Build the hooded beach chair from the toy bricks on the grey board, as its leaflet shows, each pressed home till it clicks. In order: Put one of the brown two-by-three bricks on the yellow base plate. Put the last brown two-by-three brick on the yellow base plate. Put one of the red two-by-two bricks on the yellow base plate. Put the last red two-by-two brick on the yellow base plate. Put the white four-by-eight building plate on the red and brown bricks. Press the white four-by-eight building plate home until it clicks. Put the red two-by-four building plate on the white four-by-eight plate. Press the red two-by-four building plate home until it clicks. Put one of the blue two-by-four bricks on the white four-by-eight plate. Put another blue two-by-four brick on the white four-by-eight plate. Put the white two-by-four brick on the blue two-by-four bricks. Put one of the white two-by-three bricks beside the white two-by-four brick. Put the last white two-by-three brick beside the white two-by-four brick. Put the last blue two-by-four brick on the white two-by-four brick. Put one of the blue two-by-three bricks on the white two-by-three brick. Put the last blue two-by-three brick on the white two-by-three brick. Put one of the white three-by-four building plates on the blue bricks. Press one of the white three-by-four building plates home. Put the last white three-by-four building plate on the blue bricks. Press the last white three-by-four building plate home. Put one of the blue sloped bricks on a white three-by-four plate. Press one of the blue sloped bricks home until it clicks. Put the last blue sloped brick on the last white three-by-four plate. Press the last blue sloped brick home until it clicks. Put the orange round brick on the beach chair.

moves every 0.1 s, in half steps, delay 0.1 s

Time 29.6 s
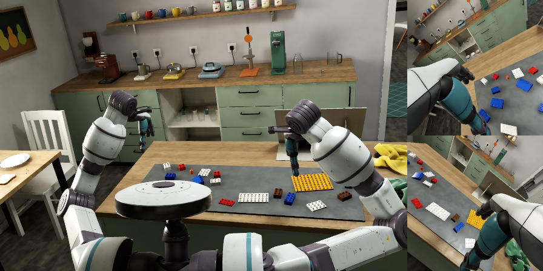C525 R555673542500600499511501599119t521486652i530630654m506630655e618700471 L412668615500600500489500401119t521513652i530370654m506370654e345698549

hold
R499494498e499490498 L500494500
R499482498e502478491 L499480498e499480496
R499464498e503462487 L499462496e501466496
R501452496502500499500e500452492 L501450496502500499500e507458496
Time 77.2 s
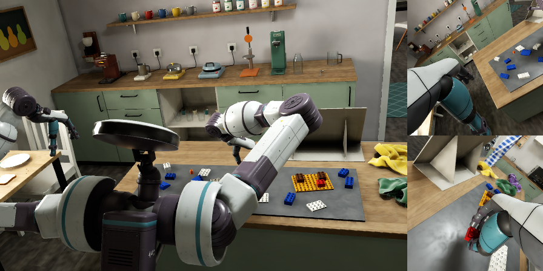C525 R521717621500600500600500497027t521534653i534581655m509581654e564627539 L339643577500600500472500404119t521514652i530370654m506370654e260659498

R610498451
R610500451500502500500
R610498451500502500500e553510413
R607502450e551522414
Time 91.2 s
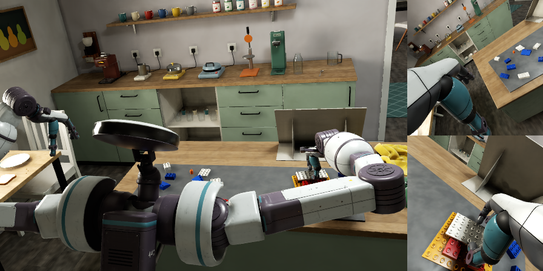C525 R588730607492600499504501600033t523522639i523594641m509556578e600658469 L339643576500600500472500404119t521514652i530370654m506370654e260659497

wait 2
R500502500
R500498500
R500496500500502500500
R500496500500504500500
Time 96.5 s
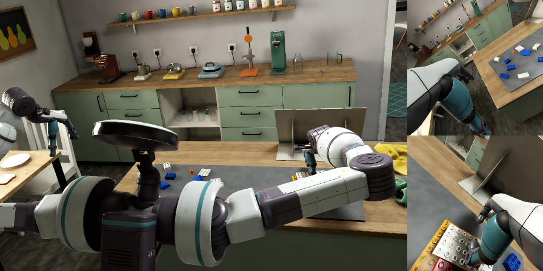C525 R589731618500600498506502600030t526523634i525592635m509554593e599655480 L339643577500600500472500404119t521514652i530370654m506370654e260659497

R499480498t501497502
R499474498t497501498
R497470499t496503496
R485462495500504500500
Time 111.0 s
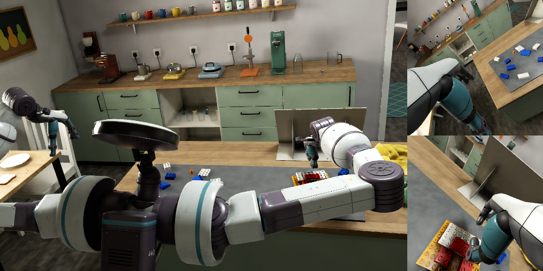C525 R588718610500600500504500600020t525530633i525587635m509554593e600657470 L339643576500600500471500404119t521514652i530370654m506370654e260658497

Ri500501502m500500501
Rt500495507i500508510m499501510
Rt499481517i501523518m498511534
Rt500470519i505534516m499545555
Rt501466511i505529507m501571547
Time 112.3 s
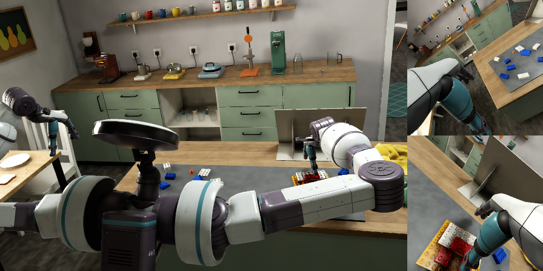C525 R588717610500600500504500600119t521487652i533627655m509629654e600657470 L339643577500600500471500404119t521514652i530370654m506370654e260659497

R477460496500496500500t500512501i500492500m500490500
R453458496500494500500t500511501i500492499m500490500
R426468493500492500500i500492499m500490500
R403482490500490500500i500491500m500489501
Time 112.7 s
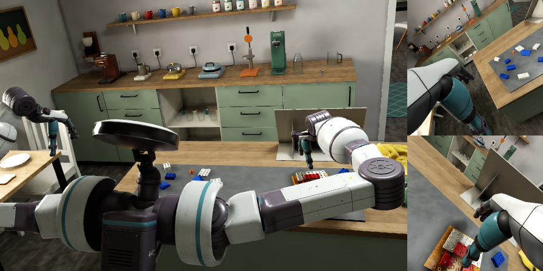C525 R579709608500600501500499600092t522503655i533615655m509616654e600654469 L339643576500600500472500404119t521514652i530370654m506370654e260659497

R387494488500488500500t500501498i500495500m500490500e497486510
R379502489498486501500t500505499i500495500m500495500
R376506488498484501500t500504500i500496500m500497500
R376508488498484501500t500505500i500496500m500498500
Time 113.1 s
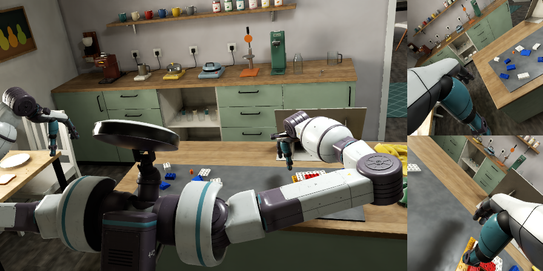C525 R553709606501600500490500600081t522506653i533608655m509607654e599652473 L339643576500600500472500404119t521514652i530370654m506370654e260659497

R376508488501482502500t500502500i500499500e495486535
R375508486501482502500t500509500i500496500m500496499e491482542
R375506486499482503500t500502500i500499500m501500500e490482549
R376506488499482503500t500504500i500498500m500499500e488480555
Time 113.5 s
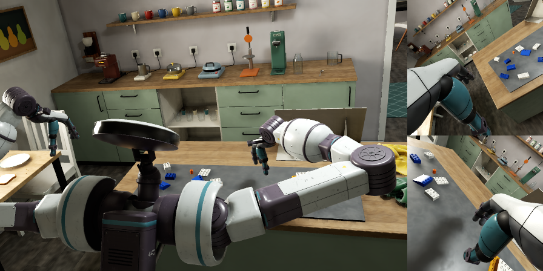C525 R526710602501600500477500597071t522512653i533604655m509604654e598649482 L339643576500600500471500404119t521514652i530370654m506370654e260659497

R376506488501482502500t500498500i500501500m500502501e481476564
R376508488500482500500m500501500
R376508488500482500500
R375508486499482503500e470478579
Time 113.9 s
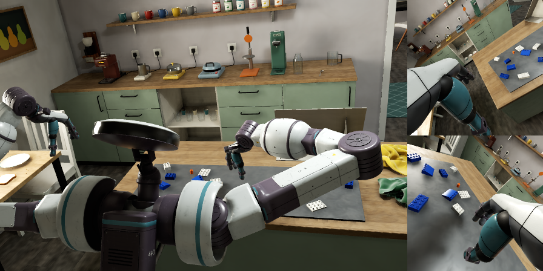C525 R499712600501600500464500593074t522511653i533605655m509605654e593644498 L339643576500600500472500404119t521514652i530370654m506370654e260659497

R375508486499484503500e463476584
R378508487501486502500e456482589
R385514489501486502500e454490588
R399518490501488502500e453496582
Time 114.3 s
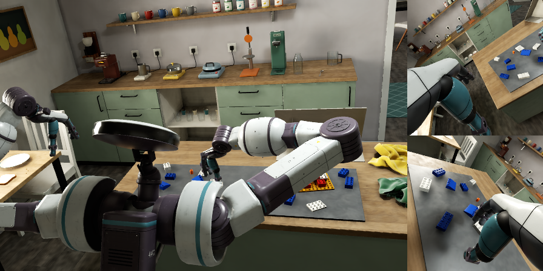C525 R472714597501600500454500589074t521511653i533605655m509605654e584639517 L339643577500600500472500404119t521514652i530370654m506370654e260659497

R420528489499492503500e461506568
R443536493501494502500e471512551
R471536497501496502500
R488530498
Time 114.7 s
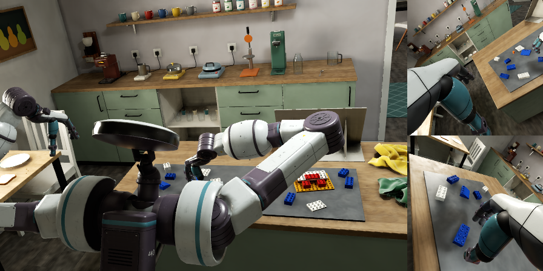C525 R459721595500600500450500587074t522511653i533605655m509605654e577641529 L339643577500600500471500404119t521514652i530370654m506370654e260659497

R498516501
hold
hold
hold
R489514505
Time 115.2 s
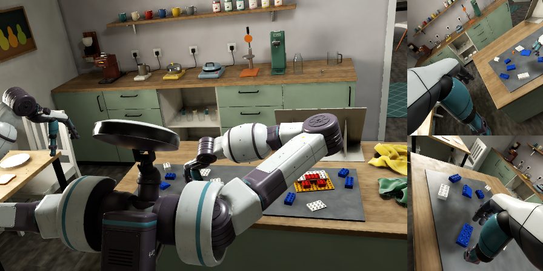C525 R459723595500600500450500586074t522511653i533605655m509605654e577643529 L339643576500600500471500404119t521514652i530370654m506370654e260659497

R480528508
R483532507
R493528503
R498526501
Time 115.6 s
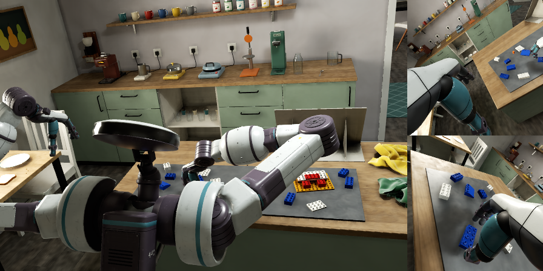C525 R456728596500600500450500586074t521511653i533605655m509605654e575647534 L339643577500600500471500404119t521514652i530370654m506370654e260659497

R500522500
R500516500
R500512500t500502500i500498500m500498500
Rt500505500i500495500m500495500
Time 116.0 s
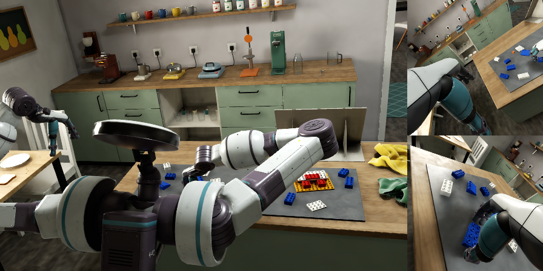C525 R456733596500600500450500587074t521511653i533605655m509605654e575650535 L340643576500600500471500404119t521514652i530370654m506370654e260659497

R500502500t500508500i500492500m500492500
Rt500510500i500490500m500490500
Rt500502500i500499500m500499500
Rt500506500i500499500m500499500
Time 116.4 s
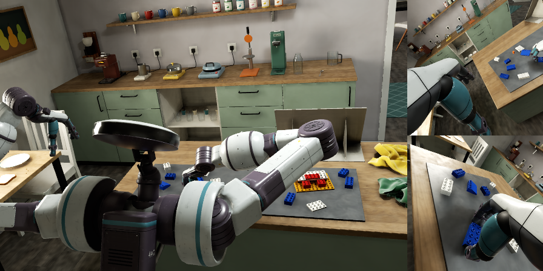C525 R456733596500600500450500586061t522517653i533598655m509598654e575650535 L339643577500600500471500404119t521514652i530370654m506370654e260659497

Rt501512499i500496500m500497499
Rt501513498i500494499m500495498
R500498500t501514498i500491499m499492498
R500486500m499491499e494484500
R503470501499502498500e497472497
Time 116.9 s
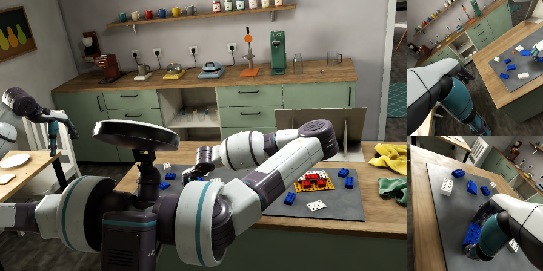C525 R456732596500600500450500587059t522519653i534597655m509598654e575649535 L339643577500600500471500404119t521514652i530370654m506370654e260658497

R512452502500506500500t500514498i499492499m500493499e503466486 Le503498501
R527444502500514500500
R556446505500524500500
R584452509500532500500
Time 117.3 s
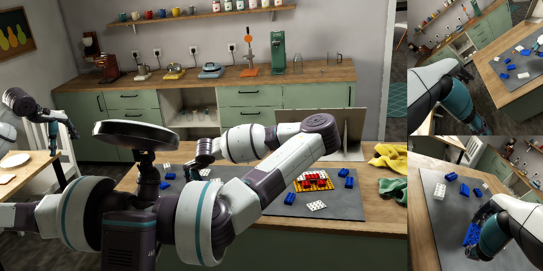C525 R462721597500600500459500591059t521518653i533597655m509597654e578642528 L339643577500600500471500404119t521514652i530370654m506370654e260658497

R606470511500542500500e542488429
R617482513500550500500e538494430
R622492513499554498500e534502436
R622496513499556498500e526508446
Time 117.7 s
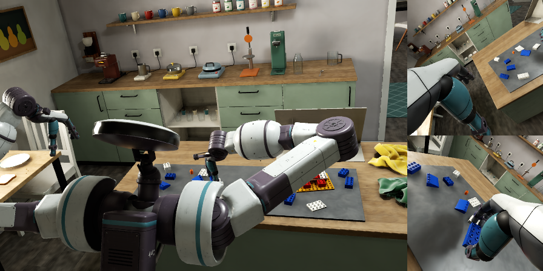C525 R487716600499600500494500600059t521518653i533597655m509597654e587641513 L340643576500600500471500404119t521514652i530370654m506370654e260658496

R618498514499558498500e522508454
R614496514499558498500e517504463
R611496513499558498500e512502471
R611496513499558498500e508498477
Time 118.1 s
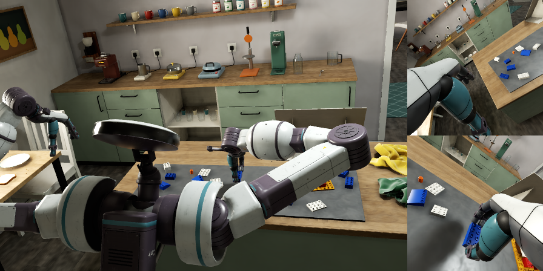C525 R512715603499600500536500593059t521518653i533597655m509597654e591643503 L339643577500600500471500404119t521514652i530370654m506370654e260658496

R609498512499558498500
R609498512498558496500
R611498513498558496500
R612498515499558498500e501500497
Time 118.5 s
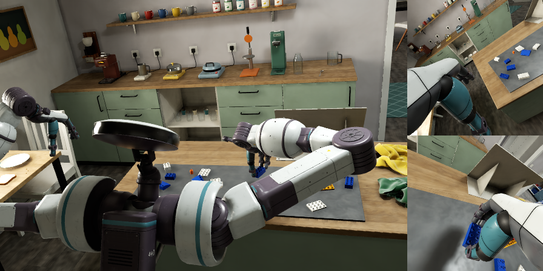C525 R536714605499600500572501569059t521518653i533597655m509597654e593645500 L339643576500600500471500404119t521514652i530370654m506370654e260658496

R616498513499558498500e498494501
R618496514498558496500t502515498
R620496514498556496500
R621500515499554498500
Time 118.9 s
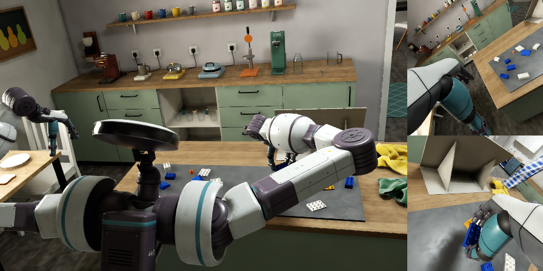C525 R561713608499600500595501532059t522518653i533597655m509597654e593645499 L339643576500600500472500404119t521514652i530370654m506370654e260658496

R616504513499548498500e497502510
R604512512498540496500e496502512
R582522510500530496500e497510514
R558532509501522497500e498512512
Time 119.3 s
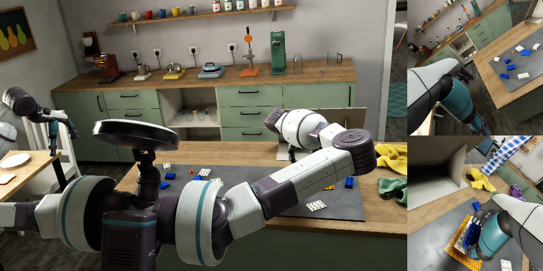C525 R583715611499600500600501502059t522518653i533597655m509597654e593646501 L339643576500600500471500404119t521514652i530370654m506370654e260658496

R533534506501514497500
R513528501499508498500
R503516501
R500506500
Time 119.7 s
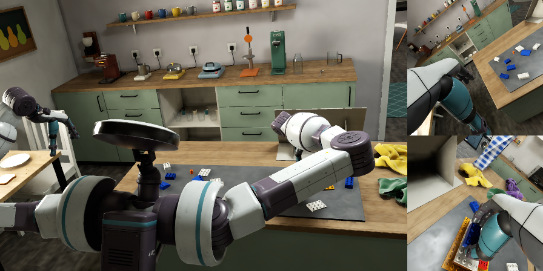C525 R588721611499600500600501495059t522518653i533597655m509597654e592648503 L339643577500600500471500404119t521514652i530370654m506370654e260659497

hold
hold
R500504500498500496500
R502508499498500494500
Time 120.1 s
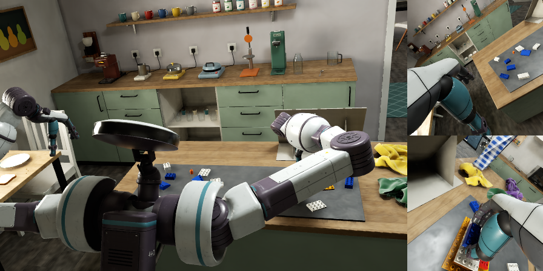C525 R588722611501600500600499495059t522518653i533597655m509597654e592648503 L339643576500600500471500404119t521514652i530370654m506370654e260658497

R500508500
R500508500
R500508500
R499508498
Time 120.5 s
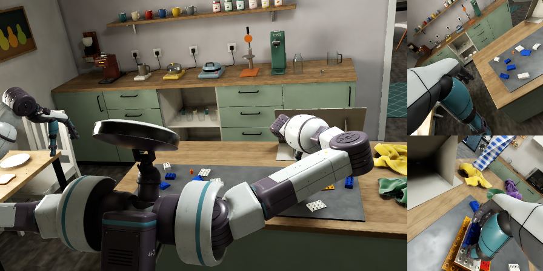C525 R588724611502600499600498495059t522518653i533597655m509597654e592649504 L339643577500600500471500404119t521514652i530370654m506370654e260658497

R500508500
R500508500t500515498
R500508500
R500508500498500501500
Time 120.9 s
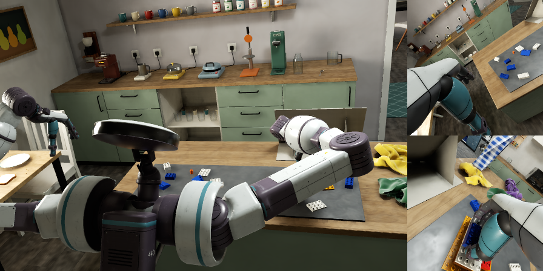C525 R588724611502600499600498495059t522518653i533597654m509597654e592649504 L339643576500600500471500404119t521514652i530370654m506370654e260658497

hold
hold
R500512500t501523497i499488499m500489498
R500516500t502532494i499484498m499484496
R500522500t502533493
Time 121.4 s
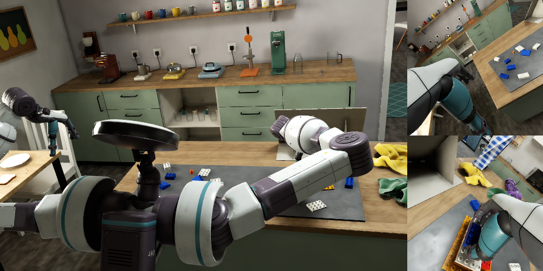C525 R588724611502600499600498495058t522519653i533597655m509597654e592649504 L339643576500600500471500404119t521514652i530370654m506370654e260658497

R502526499i499483497
R502530499
R502534499
R500530500t502531494i499484498m500485497
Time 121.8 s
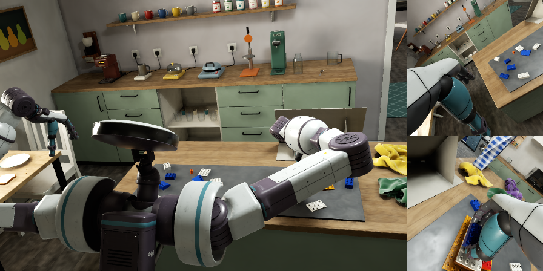C525 R588725611502600499600498495057t522519653i533597654m509597654e592650505 L339643576500600500471500404119t521514652i530370654m506370654e260658497

hold
hold
R502522499t502529495i499485498m499486497
R502514499
R502508499
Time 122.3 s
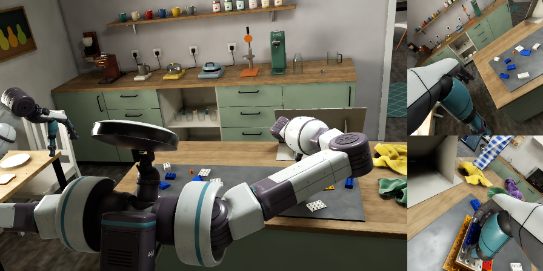C525 R588725611502600499600498495058t522519653i534597654m509597654e592650504 L339643576500600500472500404119t521514652i530370654m506370654e260659497

R500504500t501522497i499489499m500489498
R500504500t500508500i500496500m500496500
Rt500500499i500501500m500501500
Rt500500499
Rt500500499i500501500m500501500
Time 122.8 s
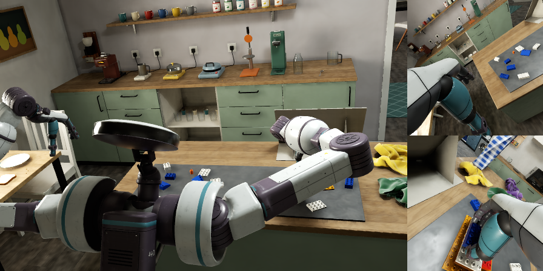C525 R588725611502600498600498495061t522517653i534598655m509598654e592650504 L339643576500600500471500404119t521514652i530370654m506370654e260659497

Rt500500501i500501500m500501500
Rt500498501i500503500m500503500
Rt500495501i500505500m500505500
Rt500496500i500504500m500504500
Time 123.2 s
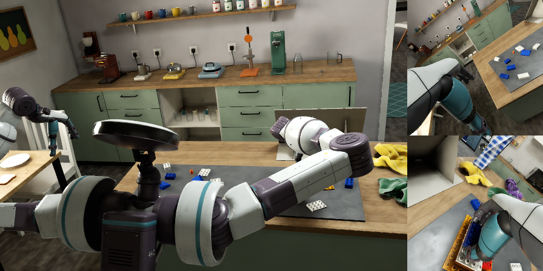C525 R588726611502600498600498495064t522516653i534600655m509600654e592650504 L339643577500600500471500404119t521514652i530370654m506370654e260659497

Rt500498500i500501500m500501500
R500498500
R500492500
R500482500
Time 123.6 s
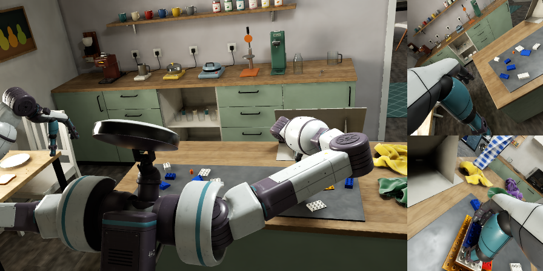C525 R588725611502600498600498495070t522512653i534603655m509603654e592650504 L339643577500600500471500404119t521514652i530370654m506370654e260658497

R500474500
R496468500500498500500
R481462501500494500500e497476497
R460456503500488500500t500499500i500502500m500502500e496476500
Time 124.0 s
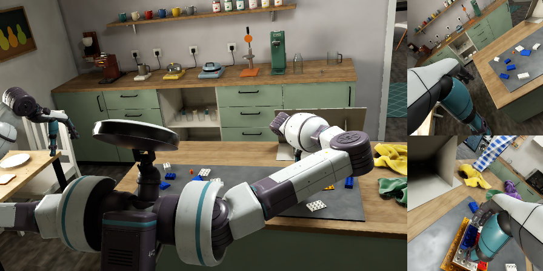C525 R586718611502600498600498497070t522512653i534603655m509603654e592647503 L340643577500600500471500404119t521514652i530370654m506370654e260658497

R431462505500484500500t500498500e493482509
R406476508500480500500i500502500m500502500e489482520
R390490510500474500500
R381498510500470500500
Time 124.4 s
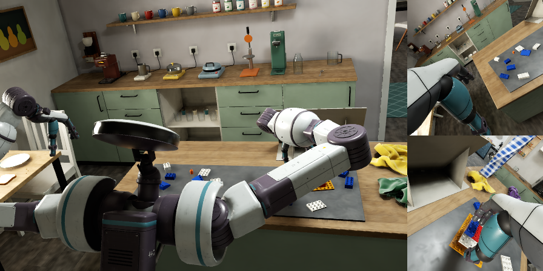C525 R567712612503600499599497512074t522511653i534605655m509605654e590643507 L339643576500600500472500404119t521514652i530370654m506370654e260658497

R378500509498468501500
R378502509499468503500e479486539
R379502511499466503500e477484540
R377500511501462502500e474488543
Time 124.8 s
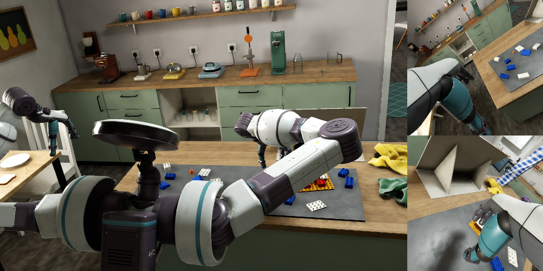C525 R541713614503600499593498537074t522511653i534605655m509605654e585640515 L339643576500600500471500404119t521514652i530370654m506370654e260658497

R376502509501462502500e474490543
R378500509501462502500e470490547
R379502511499460503500e468490548
R379502511499458503500e466494549
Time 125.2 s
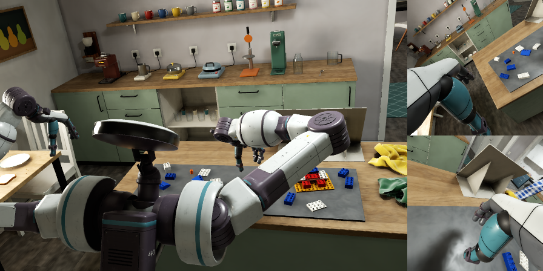C525 R517713616503600500581497559074t522511653i534605655m509605654e580638523 L339643576500600500471500404119t521514652i530370654m506370654e260658497

R378502509499458503500e462494550
R378502509501458502500e460496551
R379502511501458502500e460494549
R379502511500458504500e454498551
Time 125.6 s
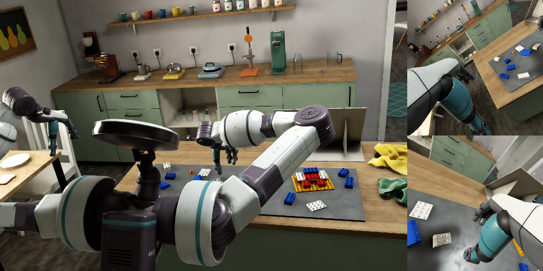C525 R487713618503600500555498584074t522511653i534605655m509605654e569636537 L339643576500600500471500404119t521514652i530370654m506370654e260658497

R377500511500460504500e452500552
R379500511501460502500e449496551
R379504511501460502500
R377500511501460502500
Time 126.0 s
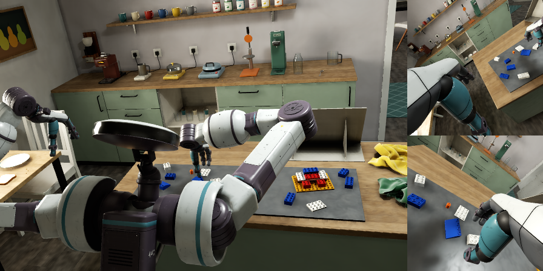C525 R461714620502600501527499596074t522511653i534605655m509605654e557635549 L339643577500600500471500404119t521514652i530370654m506370654e260659497

R377502511499462503500
R379500511500462504500e435502548
R379502511502464504500
R379502511501466502500
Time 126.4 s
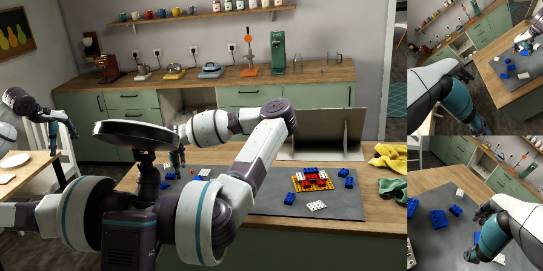C525 R434714622501600500499500600074t522511653i534605655m509605654e543636560 L339643577500600500471500404119t521514652i530370654m506370654e260658497

R377502511499468503500
R380502512501470502500
R389508513501472502500
R401516510501476502500e431514532
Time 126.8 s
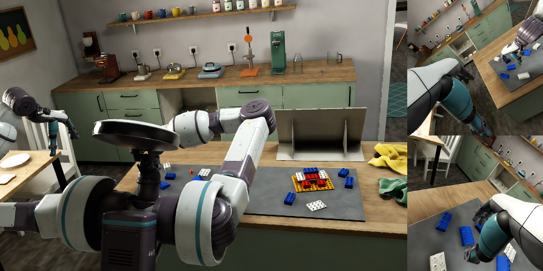C525 R411715624502600500479500598074t522511653i534605655m509605654e529638568 L339643577500600500472500404119t521514652i530370654m506370654e260658497

R421526508502482504500
R444532506502488504500
R470534506501492502500
R491528504501496502500
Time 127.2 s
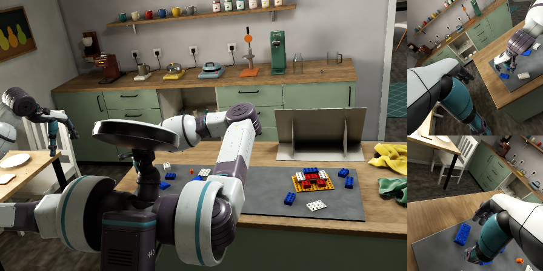C525 R395720625501600500467501594074t522511653i534605655m509605654e516642574 L339643577500600500471500404119t521514652i530370654m506370654e260658497

R499516503
hold
hold
hold
R492516507
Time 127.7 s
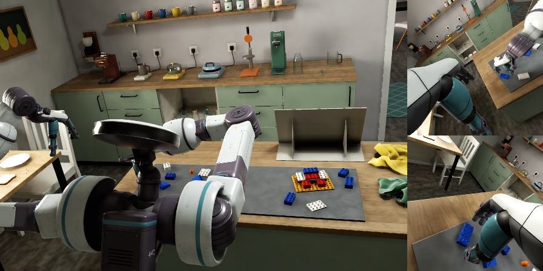C525 R395723625500600500466500594074t522511653i534605655m509605654e515645575 L339643576500600500471500404119t521514652i530370654m506370654e260658496

R484532513
R486534512
R492526507
R496524502
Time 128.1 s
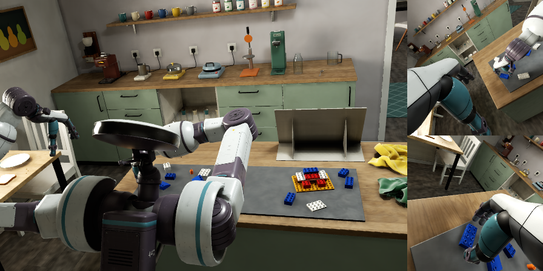C525 R392729627500600500466500594074t522511653i534605655m509605654e512649577 L339643577500600500471500404119t521514652i530370654m506370654e260658497

R499524498
R502518499
R501512502t500502500i500498500m500498500
R501506502t500505500i500495500m500495500
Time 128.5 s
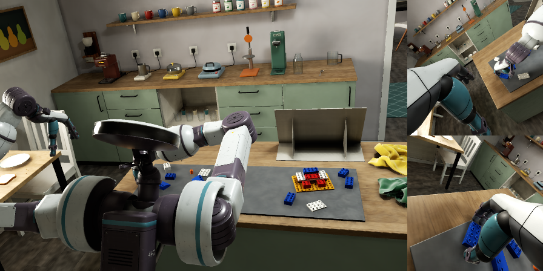C525 R392733627500600500466500594074t522511653i534605655m509605654e512651577 L339643576500600500471500404119t521514652i530370654m506370654e260658497

R500502500t500509500i500491500m500492500
Rt500511500i500490500m500490500
Rt500502500i500499500m500499500
Rt500506499i500499499m500499499
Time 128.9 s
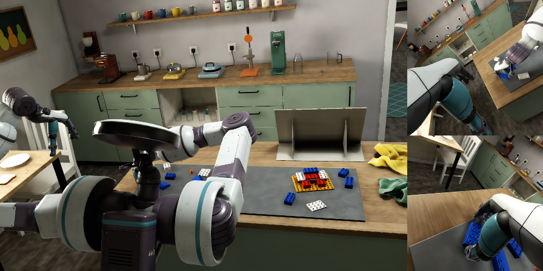C525 R392734627500600500466500594060t522517654i534597655m509597655e512652577 L339643576500600500471500404119t521514652i530370654m506370654e260658496

Rt501512499i499496500m500496499
Rt501513499i499494500m500494499
R500498500t501514499i499491500m500492499
R500484500t500514498i500491499m500491499
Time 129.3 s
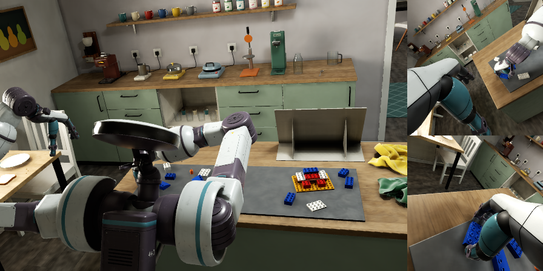C525 R392734627500600500466500594059t522519653i533598655m509598654e512651577 L339643577500600500471500404119t521514652i530370654m506370654e260658496

R502468499
R512452497500502500500
R526444496
R556444494500502500500
